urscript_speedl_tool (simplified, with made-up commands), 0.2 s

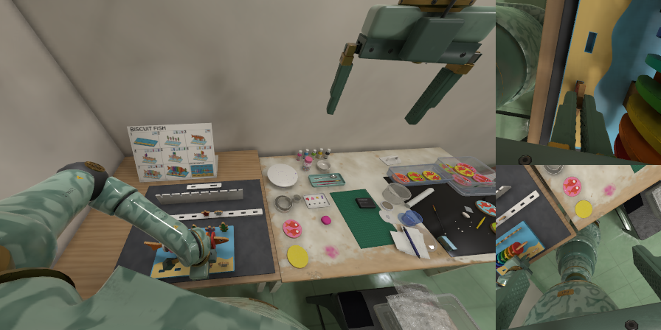R 200 128 249, 0 100 0, 96 0 -26, 110. L -143 656 156, 0 100 4, -9 -4 100, 7. Base. Camera 722, 0 71 70, 100 0 0

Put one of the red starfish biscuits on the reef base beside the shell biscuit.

right: speedl(in_tool([0.000, 0.000, 0.000, 0.00, 0.00, 0.00]), a=5)
right: rq_move(0)
left: speedl(in_tool([0.000, 0.001, 0.002, 0.00, 0.00, 0.00]), a=5)
left: rq_move(207)
set_base([0.000, 0.000, 0.00])
